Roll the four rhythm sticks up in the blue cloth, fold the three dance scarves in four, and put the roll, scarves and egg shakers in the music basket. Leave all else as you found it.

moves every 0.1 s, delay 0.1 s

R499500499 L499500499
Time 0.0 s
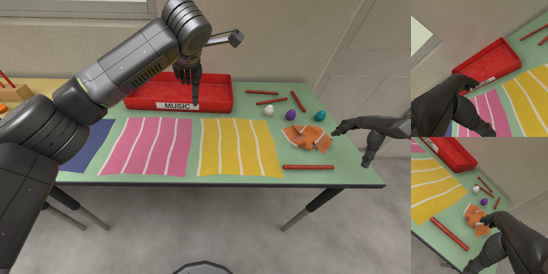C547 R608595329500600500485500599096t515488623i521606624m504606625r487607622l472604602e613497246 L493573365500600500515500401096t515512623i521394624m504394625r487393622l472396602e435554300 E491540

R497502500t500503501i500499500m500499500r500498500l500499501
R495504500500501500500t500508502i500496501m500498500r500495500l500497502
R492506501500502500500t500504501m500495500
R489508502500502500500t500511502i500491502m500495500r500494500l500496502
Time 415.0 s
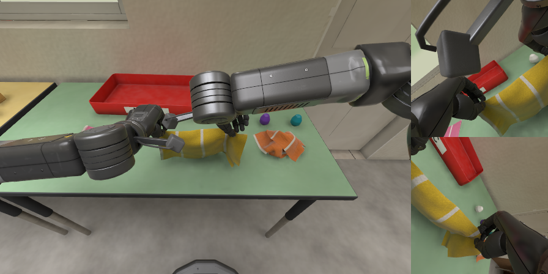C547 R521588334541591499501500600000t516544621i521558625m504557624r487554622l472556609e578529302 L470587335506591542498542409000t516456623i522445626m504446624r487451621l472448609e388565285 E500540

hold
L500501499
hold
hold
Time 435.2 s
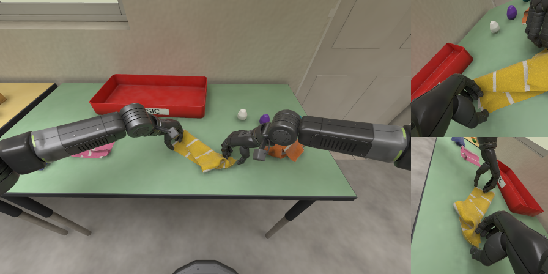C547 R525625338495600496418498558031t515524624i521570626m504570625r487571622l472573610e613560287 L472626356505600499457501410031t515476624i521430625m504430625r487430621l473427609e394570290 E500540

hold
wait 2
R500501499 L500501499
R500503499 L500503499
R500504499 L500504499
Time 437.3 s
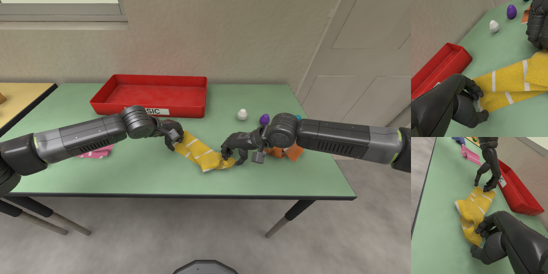C547 R525627338495600497418497558026t515527624i521569625m504569625r487566622l472567610e613561288 L472627357506600500457502410028t515475624i521432625m504431625r487434621l473432609e395571290 E500540

Rt500503499i500497499m500498500r500498500l501499500 L499505498501500500500
Li500501500m500501500l500501500
R501505499500500500500l500499500 Lt500498499i500502500r500501500l500501500
Ri500499500 L499505499500500500500
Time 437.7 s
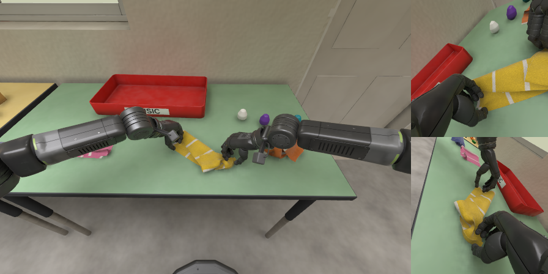C547 R525628338494600498418496558020t515531623i521566624m504567625r487563622l473565610e613561288 L472627357506600501457504410022t516470624i521434625m504434625r487437621l473435609e394572290 E500540

Lt500498499m500501500l500501500
Lt500498500
Rr500499500
Ri500499500
Li500501500r500501500l500501500
R501504499500500500500t500504499i500497500m500499500 Lt500495499i500503499m500502500
Rt500508498i500495499m500498500 L500504499501500500500t500492498i500505499m500503500
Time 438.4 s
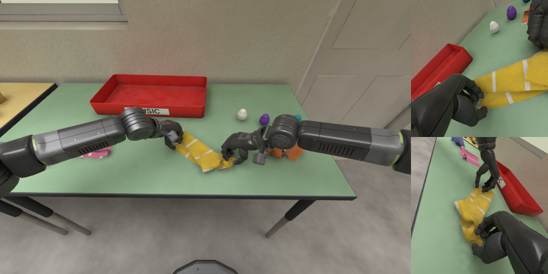C547 R525628338493600498418495558019t516532623i521566625m504566624r487562622l472565610e614562287 L472627357506600501457504410018t516468623i521435625m504435624r487439621l473437609e394572289 E500540

R501504499500500500500 Lt500492498
R501503498500500501500i500496499m500498500r500499500l501499500 L499504499501500500500t500494498i500504499m500502500r500501500l500501500
R501503498t500504499i500497499m500498500l501498500 L499504499501499500500t500496499m500502500r500502500l500502500
Ri500497500 Li500502500
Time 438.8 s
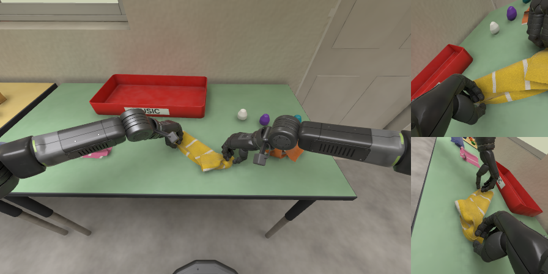C547 R525628338492600499418494558010t516538621i521562624m504564624r487562622l472565610e614562287 L472628357507600503457506410007t516461621i521440624m505438624r487439621l473437609e394572289 E500540

R501503499501500500500r500499500 L499504499501500499500
R501504499501501501500i500497500l500499500 Li500502500r500501500l500501500
Rt501503499m500499500r500498500l500499500 L499504498t500499500i500502500m500501501r500501500l500501500
R501504499500500500500i499497499 Lt500498500
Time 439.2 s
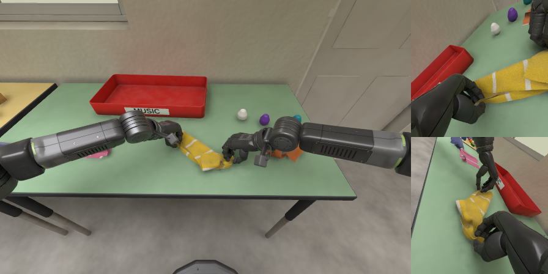C547 R525628338490600500419492558008t515539621i521561624m504563624r487561622l473562610e615562286 L472628357508600505457508410003t516459621i521442624m505440623r487441621l472439609e393573288 E500540

Rl500499500 Li500502500r500501500l500501500
Rm500499500 Lt500498500i500502500m500501501r500502500l500502500
Lt500497499i500503499
Lm500501500r500502500l500502500
Li500503499m500501500
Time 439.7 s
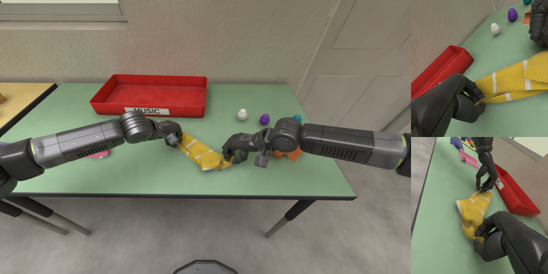C547 R525628338490599500419492558006t516540621i520560624m504562624r487559622l473561610e615562286 L472628357508600505457508410000t516458621i521443624m505442624r487444621l472442609e393573288 E500540

Lt500497499
R501503499t500503499i500497499m500499500 Lt500496499i500504499m500501500
hold
Lt500495499
Rt500503500i500497500 Lr500501500
Rt500502500l500499500 L499503499m500501500l500501500
Rt500502500m500499500r500499500 Lt500495498i499505499m500502500
Rt500502500i500496499m500498500r500498500l500498500 Lr500501500
Ll500501500
Rt500502500 Lt500494498i500505498
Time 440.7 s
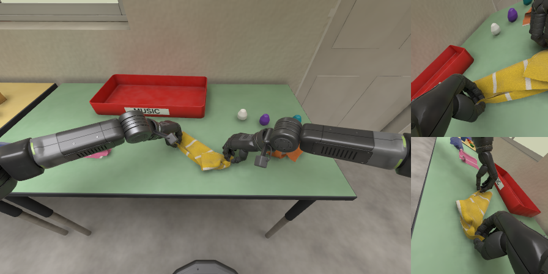C547 R525628338490600500419492558000t517544621i520558624m504560624r487558622l473560610e615562286 L472628357508600505457508410000t516458622i521443625m505444624r487446621l472444609e393573288 E500540

Rt500503499i500496499m500498500r500499500l500499500 Lr500501500
Lm500502500
Rr500499500l500499500
R501503499i500495499
R501502499 L500503499
Rm500499500r500499500l500499500 Li499506499
R501502500t500504499m500499500 L500502498
R501501500 Ll500501500
Rm500498500 L499502499t501493498i500506498m500502500r500501500
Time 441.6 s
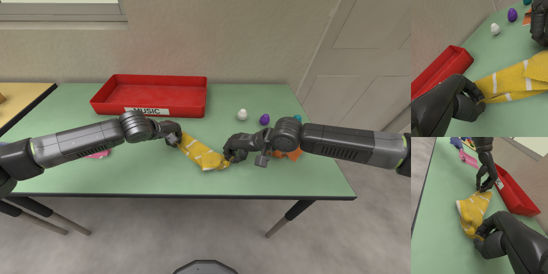C547 R525628338490600500419492558000t517544621i521558624m504558624r487556622l472558610e615562286 L472627357508600505457508410000t516458622i520443625m505444624r487447621l472444609e393573288 E500540

Ri500495499r500499500l500499500
Lt501492497l500501500
Rt499505498i500494498 L500502499i500507498m500502499r500501500
R500501499m500498500r500499500l500499500 L500501499
R500500499 L500500499
R500498499 L500499499
R500496499i499494498m500499499 L500496499m500502499
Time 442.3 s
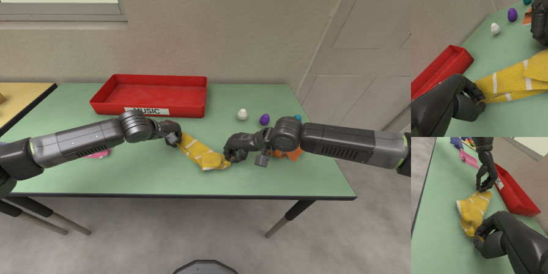C547 R525627338491600500419492558000t517544621i521557625m504556625r487554622l472556610e615562286 L472627356508600504457507410000t516458622i521444625m504445624r487448621l472446609e393572288 E500540

R500494500r500499500 L500494499
R500491500 L500491499
R500488499 L500489500
R500485499t501505499 L500485500
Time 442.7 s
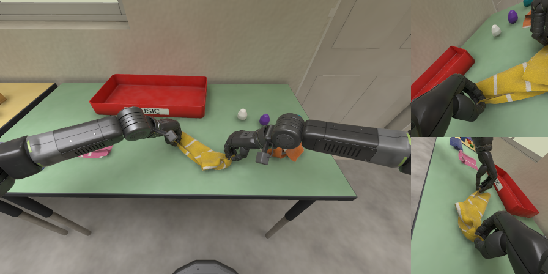C547 R525624338491600500419492558000t515544621i521556624m504555624r487553622l472556610e615561285 L472624356508600504457507410000t516458622i521444625m504445624r487448621l472446609e393571288 E500540

R500483499 L500482499
R500481500 L499481499
R501481501t501505498i500494498m500499500l500499500 L499481499
R503483503 L499484499
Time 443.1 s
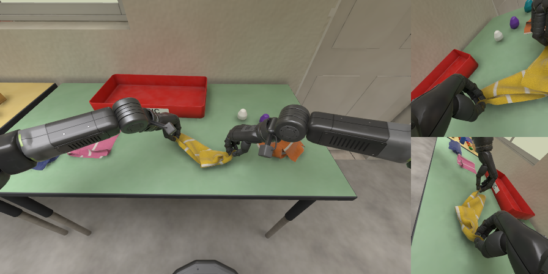C547 R525617338491600500419492558000t515545621i521557625m504556624r487553622l472556610e616558285 L472617356508600504457507410000t516458622i521444625m504445624r487448621l472446609e392569288 E500540

R504486505 L499485499
R505488506 L499489499
R504492505 L499492500
L500496500
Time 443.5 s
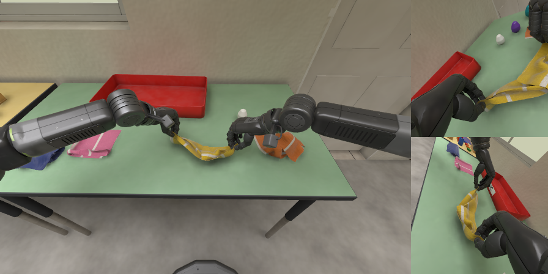C547 R527611340491600500419492558000t516545621i521557625m504555624r487553622l472555610e616556284 L472612356508600504457507410000t516458622i521444625m504445624r487448621l472446609e392566288 E500540

hold
L500500499
hold
R500500499
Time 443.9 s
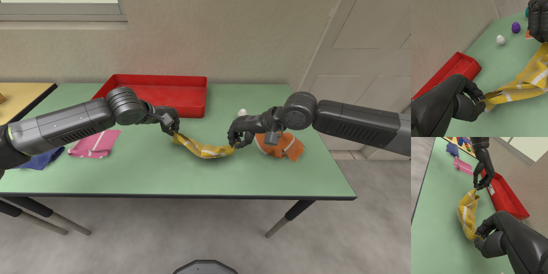C547 R527611341491600500419492558000t516545621i521557625m504555624r487553622l472555610e616556284 L472611356508600504457507410000t516458622i521444625m504445624r487448621l472446609e392566288 E500540

hold
hold
hold
hold
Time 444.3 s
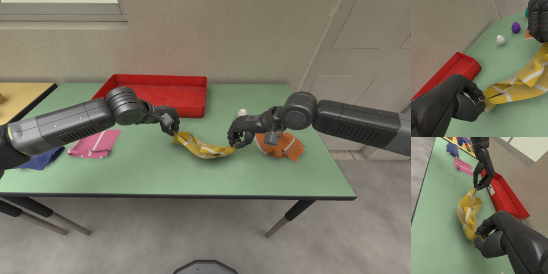C547 R527611341491600500419492558000t516545621i521557625m504555624r487553622l472555610e616556284 L471611356508600504457507410000t516458622i521444625m504445624r487448621l472446609e392566288 E500540

hold
hold
hold
hold
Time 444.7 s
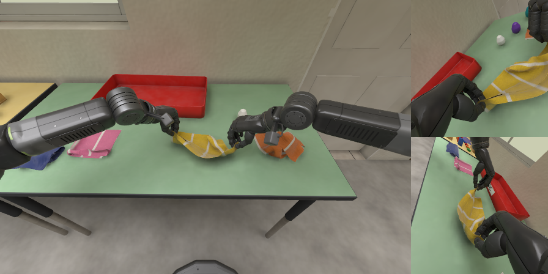C547 R527611341491600500419492558000t516545621i521557625m504555624r487553622l472555610e616556284 L471611356508600504457507410000t516458622i521444625m504445624r487448621l472446609e392566288 E500540

R501497501501503501500 L499497499501499500500
R502494503501507501500 L499493499502497499500
R503490505502510502500e503492497 L498490499503496499500
R504488506503511502500 L497489499503496499500e496494498
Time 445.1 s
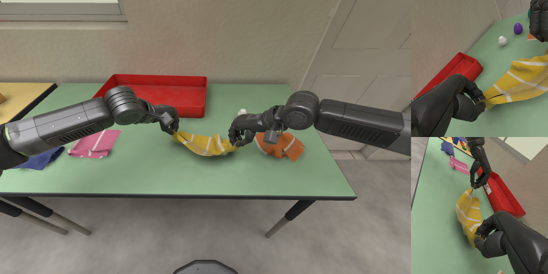C547 R528609342490599501423491563000t516545621i521557625m504555624r487553622l472555610e617555284 L471609357508599506460509409000t516458622i521444625m504445624r487448621l472446609e391565288 E500540

R505487507503513503500 L497487499504496499500
R504486507503514503500 L498486499504495498500
R504486508503515503500 L498485499504495498500
R503485508503514502500 L497486500504495498500
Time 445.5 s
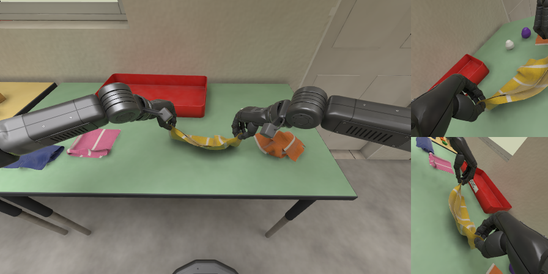C547 R530602345486599509438485577000t516545621i521557625m504555624r487553622l472555610e619552282 L470602357510599513467515407000t516458622i521444625m504445624r487448621l472446609e389563286 E500540

R503485508504515502500 L498486499504494499500
R502485508504515502500 L499486499504493499500
R501486508505514502500 L499486499504493499500
R501486509505514501500 L499486499505493499500
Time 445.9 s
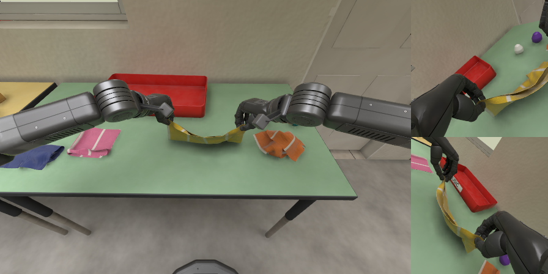C547 R531597349486598516453480586000t516545621i521557625m504555624r487553622l472555610e619552282 L469597357510598518474521406000t516458622i521444625m504445624r487448621l472446609e389562286 E500540

R501487508504514501500 L499486499505492500500
R501486508504515502500e494495506 L499486499505492500500
R501488508504514502500 L499487499504493499500
R501489507504512501500 L499488499504494499500
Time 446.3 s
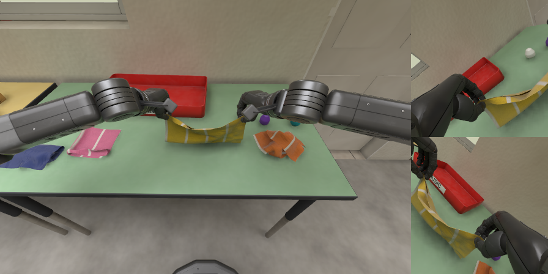C547 R531591353487596524472473592000t515545621i521556625m504555624r487553622l472555610e616551284 L469592357509596526485527405000t516458622i521444625m504445624r487448621l472446609e389561287 E500540

R500492506503509501500 L500491499503495499500
R500493504503507501500 L500494499502496500500
R500496502 L500497499501498500500
hold
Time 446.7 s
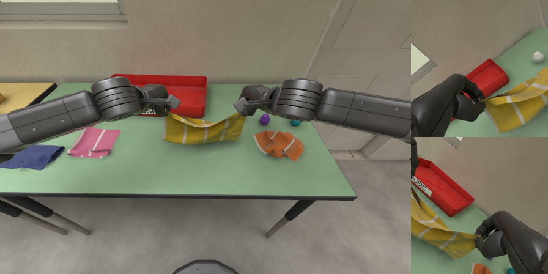C547 R531588356489595530484469594000t515545621i521556625m504555624r487553622l472555610e614550287 L469588357508595530491531405000t516458622i521444625m504445624r487448621l472446609e390560288 E500540

hold
hold
hold
hold
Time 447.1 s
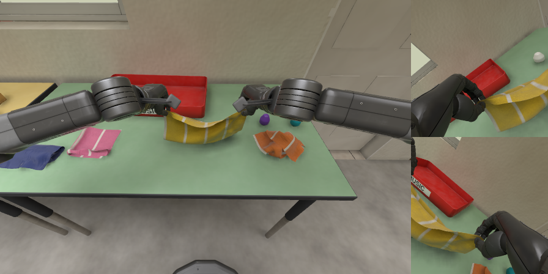C547 R531588356489595530484469594000t515545621i521556625m504556624r487553622l472555610e614550287 L469588357508595530491531405000t516458622i521444625m504445624r487448621l472446609e390560288 E500540

R500501499
hold
hold
hold
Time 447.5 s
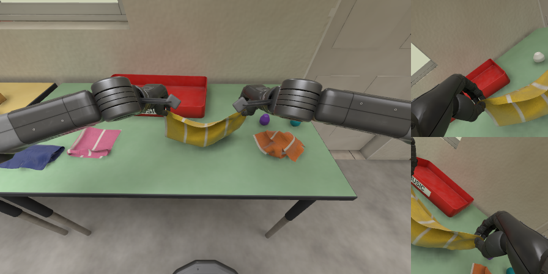C547 R531588356489595530484469594000t515545621i521556625m504556624r487553622l472555610e614550287 L469588357508595530491531405000t516458622i521444625m504445624r487448621l472446609e390560288 E500540

hold
hold
hold
hold
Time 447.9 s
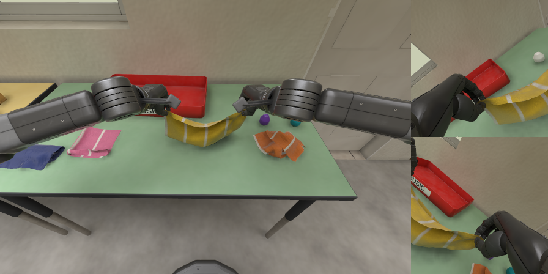C547 R531588356489595530484469594000t515545621i521556625m504556624r487553622l472555610e614550287 L469588357508595530491531405000t516458622i521444625m504445624r487448621l472446609e390560288 E500540

hold
hold
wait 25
R500496498502501500500 L500496499502500500500
R501491498504503500500 L499491498504499500500
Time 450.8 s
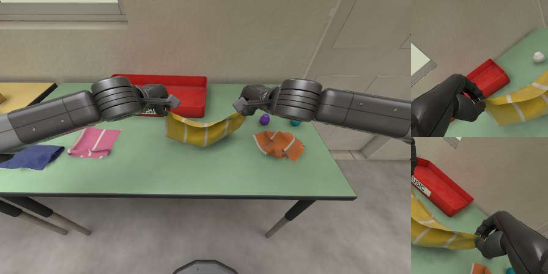C547 R531588356489595530484469594000t515545621i521556625m504556624r487553622l472555610e614550287 L469588357508595530491531405000t516458622i521444625m504445624r487448621l472446609e390560288 E500540

R501485498506504500500 L499484498507499499500
R502481498507504501500 L498481498508499499500e496494497
R502479498508504501500 L498480498509499499500e497493497
R502479498509504501500 L499480497509499499500
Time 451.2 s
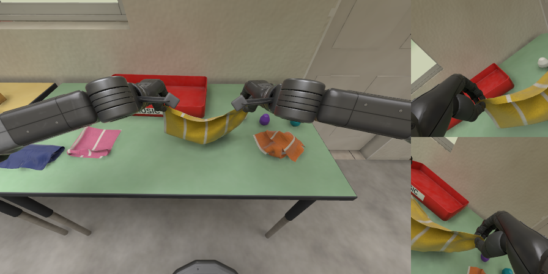C547 R532582356490592537488462592000t515545621i521556625m504556624r487553622l472555610e614549287 L468582357508592538493538408000t516458622i521444625m504445624r487448621l472446609e389559287 E500540

R502479498509504501500 L499479497509499499500
R502481498508504501500e498493500 L498480498508499499500
R502484499507504500500 L499484499507499500500
R501489499505503500500 L499489499505499500500
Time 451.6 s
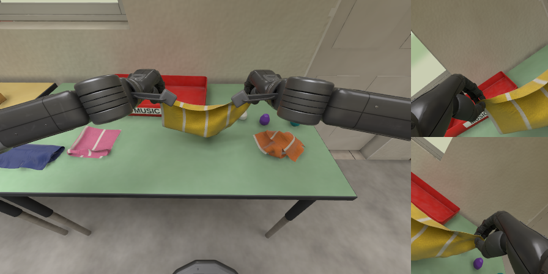C547 R533574356491587548494451587000t515545621i521556625m504556624r487553622l472555610e614548286 L468574357509587549494549413000t516458622i522444625m504445624r487448621l472446609e388558286 E500540

R500495499 L500494499
hold
L500500499
hold
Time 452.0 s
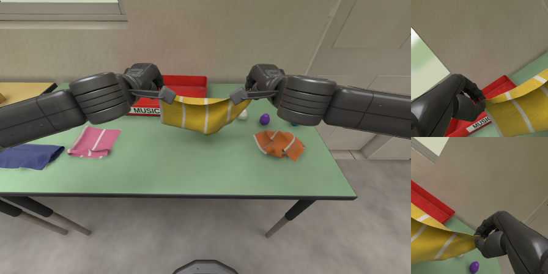C547 R533570356493585552496448585000t515545621i521556625m504556624r487553622l472555610e614546286 L468570357508585553495553415000t516458622i522444625m504445624r487448621l472446609e388557286 E500540

hold
hold
hold
hold
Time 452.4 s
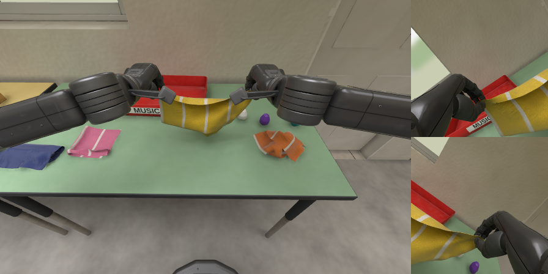C547 R533571356493585552496448585000t515545621i521556625m504556624r487553622l472555610e614546286 L468570357508585553495553415000t516458622i522444625m504445624r487448621l472446609e388557286 E500540

hold
hold
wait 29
R499495499503501500500 L501506499499501498500
R498490499505502499500 L502513499498501495500
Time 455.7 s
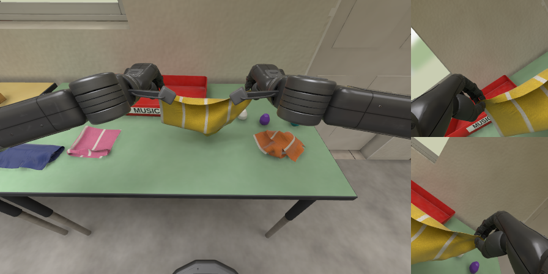C547 R533571356493585552496448585000t515545621i521556625m504556624r487553622l472555610e614546286 L468570357508585553495553415000t516458622i522444625m504445624r487448621l472446609e388557286 E500540

R496485498506503498500 L504519499497502493500
R495483499507504498500 L505521499497503491500
R495482499508504498500 L506521500496503490500
R495482498508504497500 L507521500496503489500e496511494
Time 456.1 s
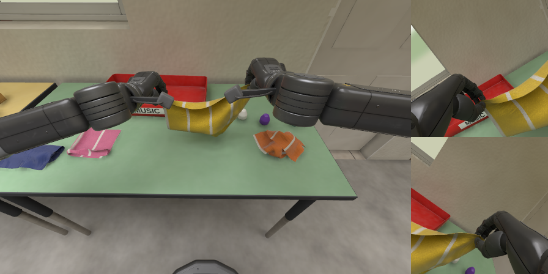C547 R532565356496581559499441581000t515545621i521556625m504556624r487553622l472555610e612545288 L469577357517585549497550414000t516458622i522444625m504445624r487448621l472446609e387561284 E500540

R495483498507504497500 L509520500496504488500
R495485498506503498500 L509520499496505488500
R496486499505502498500 L510518500496506488500
R496486499504502498500e494489503 L511516500496506488500
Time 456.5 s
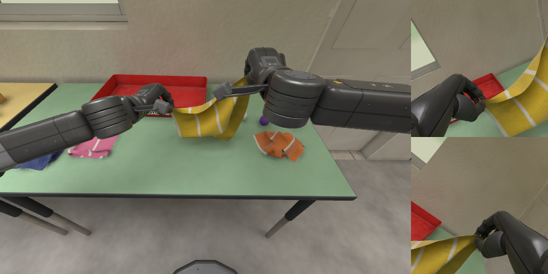C547 R530558356502575566500434575000t515545621i521556625m504556624r487553622l472555610e608543291 L473585357533584543500545411000t516458622i522444625m504445624r487448621l472446609e385567282 E500540

R496487499504502498500 L513516500495505487500
R496488499504502498500 L513515500495505487500
R497489499505502498500 L514514500496506487500
R497489499505502498500 L515512500496506488500
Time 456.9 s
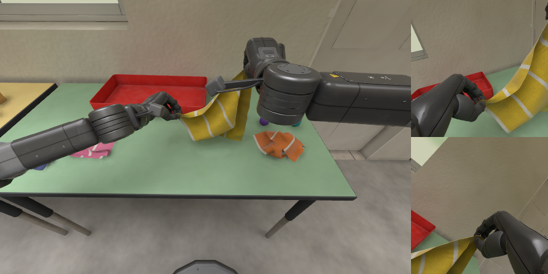C547 R528552356506570571500429570000t515545621i521556625m504556624r487553622l472555610e604539293 L480592357553578533500538408000t516458622i522444625m504445624r487448621l472446609e385573280 E500540

R497489498504502498500 L516511500496505488500
R496489498504502498500 L518509500496504488500
R497489499504502498500 L519509500495504487500
R497490499504502498500 L520508499495504487500e508511505
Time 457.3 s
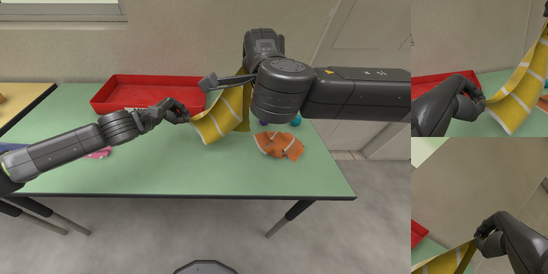C547 R527547356510565575500425566000t515545621i521556625m504556624r487553622l472555610e601537294 L487596357567570524500533406000t516458622i522444625m504445624r487448621l472446609e388579281 E500540

R497490499504502499500 L521507500495503487500
R497490499504502499500 L523507500495503487500
R497490499504502498500 L525506500495503487500
R497491498504502498500e494491501 L525506500495503488500t501492497
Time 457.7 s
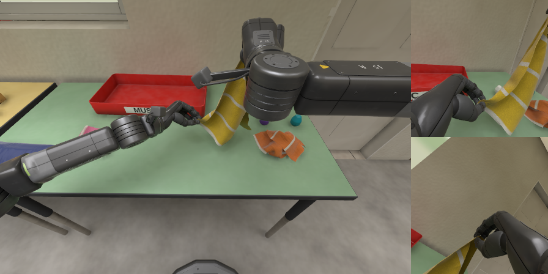C547 R526543356513562578501422562000t515545621i521556625m504556624r487553622l472555610e599535295 L495598357579559517501526404000t516458622i522444625m504445624r487448621l472446609e391582283 E500540

R497492498503502498500 L524506500495503489500
R498492499503502499500 L523504499496503490500
R498494499503501499500 L519503499497502491500
R499495499 L515502499497501493500
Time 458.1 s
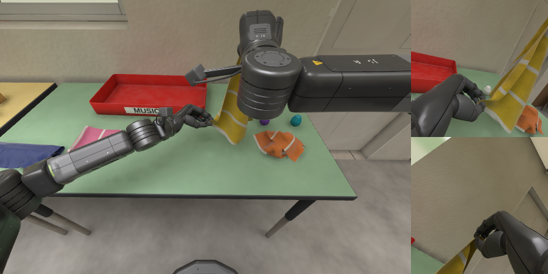C547 R525539356517557580500419558000t515545621i521556625m504556624r487553622l472555610e596532296 L506599357589545509500519402000t516458622i522444625m504445624r487448621l472446609e399590286 E500540

L508501499
R500499499500501500500 L503500499500500499500
hold
hold
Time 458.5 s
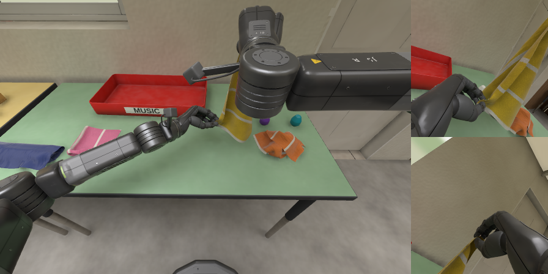C547 R525538356518556581500418557000t515545621i521556625m504556624r487553622l472555610e596532296 L509599357591542507500517401000t516458622i522444625m504445624r487448621l472446609e401592286 E500540

hold
hold
hold
hold
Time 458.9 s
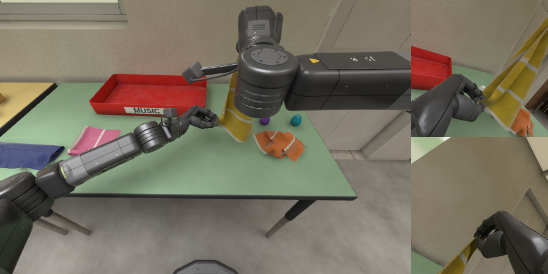C547 R525538356518556581500418557000t515545621i521556625m504556624r487553622l472555610e595532296 L509599357591541507500517402000t516458622i522444625m504445624r487448621l472446609e401592286 E500540

hold
hold
hold
hold
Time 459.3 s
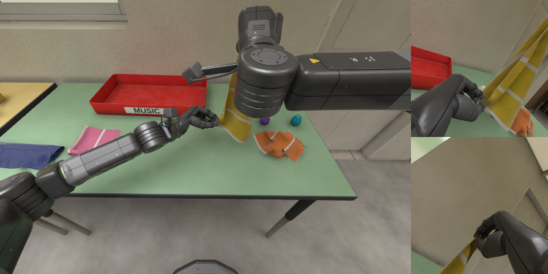C547 R525538356518556581500418557000t515545621i521556625m504556624r487553622l472555610e595532296 L509599357591541507500517402000t516458622i522444625m504445624r487448621l472446609e401592286 E500540

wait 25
Lt500495499i499505498m500501500r500499500l500499500
Lt500502501i499500499m500498501r500495500l500495500
Lt499507502i500497500m500496501r500492500l500494500
Lt499509502i500497500m500496501l500494500
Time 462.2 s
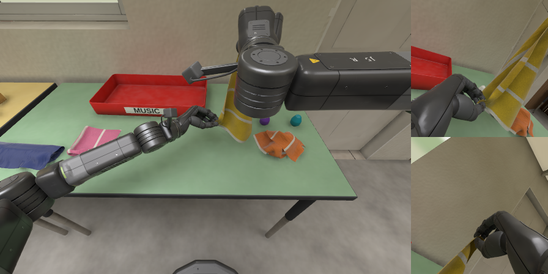C547 R525538356518556581500418557000t515545621i521556625m504556624r487553622l472555610e595532296 L509599357591542507500517402001t515459623i521443625m504443625r487444621l472442609e401592286 E500540

Ll501496500
Li500498500m500498500r500498500l501497500
Lt500506500i500494500m500494500r500494500l500494500
Li500495500
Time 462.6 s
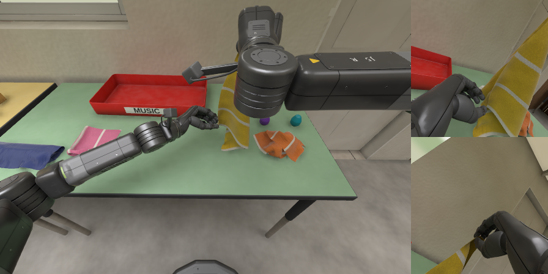C547 R525538356518556581500418557000t515545621i521556625m504556624r487553622l472555610e595532296 L509599357591542507500517402011t514466625i521440625m504440625r487440621l473438609e401592286 E500540

Ll500496500
hold
hold
Lt501502500i500498500m500499500r500498500l500498500
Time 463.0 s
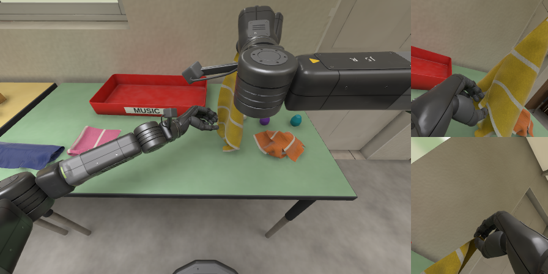C547 R525538356518556581500418557000t515545621i521556625m504556624r487553622l472555610e595532296 L509599357591542507500518402021t514471624i521436625m504435626r487435621l473433609e401592286 E500540

Lt501505500i500495500m500495500r500495500l500494500
Li500495500
hold
Ll500499500
